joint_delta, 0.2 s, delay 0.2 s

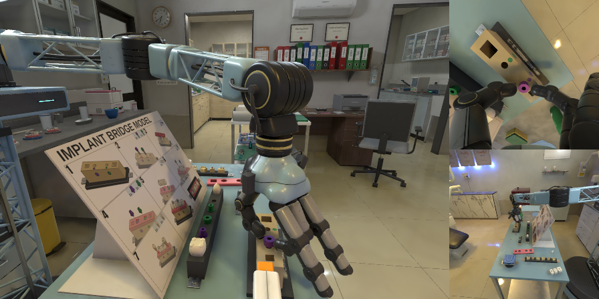R joints -25 92 -81 65 88 80 -3, 906 -94 928, 0 0 -100, 79 -61 0, 25, tips 0 -25 158, 30 123 158, 0 23 160, -30 124 158. Torso joints 660. Camera 917 -481 1224, -23 93 -29, 97 23 -1

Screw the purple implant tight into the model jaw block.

R500498503499497498173500t500500500i500501499m500500500r500500500
